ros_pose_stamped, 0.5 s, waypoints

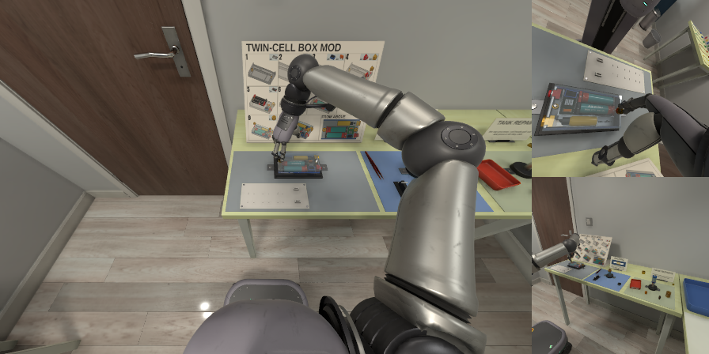R 511 -66 69, 26 -22 -94, -71 62 -34, 79, tips 13 -7 104, 20 85 106, 5 85 105, -8 34 55. Base. Camera 122 0 456, 58 1 -82, 1 -100 0
pose: {position: {x: 0.5113, y: -0.0664, z: 0.0693}, orientation: {x: -0.407, y: 0.897, z: -0.156, w: 0.074}}
gripper: {position: 0.0790}
thumb: {thumb_x: 0.0126, thumb_y: -0.0066, thumb_z: 0.1039}
index: {index_x: 0.0200, index_y: 0.0853, index_z: 0.1056}
middle: {middle_x: 0.0048, middle_y: 0.0846, middle_z: 0.1047}
ring: {ring_x: -0.0083, ring_y: 0.0339, ring_z: 0.0553}
base: {forward: 0.0000, left: 0.0000, turn_left: 0.000}

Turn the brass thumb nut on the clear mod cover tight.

pose: {position: {x: 0.4646, y: -0.0778, z: 0.0643}, orientation: {x: 0.213, y: 0.961, z: -0.173, w: -0.039}}
gripper: {position: 0.0801}
thumb: {thumb_x: 0.0126, thumb_y: -0.0067, thumb_z: 0.1039}
index: {index_x: 0.0200, index_y: 0.0855, index_z: 0.1055}
middle: {middle_x: 0.0060, middle_y: 0.0879, middle_z: 0.1058}
ring: {ring_x: -0.0083, ring_y: 0.0341, ring_z: 0.0552}
base: {forward: 0.0000, left: -0.0003, turn_left: 0.000}
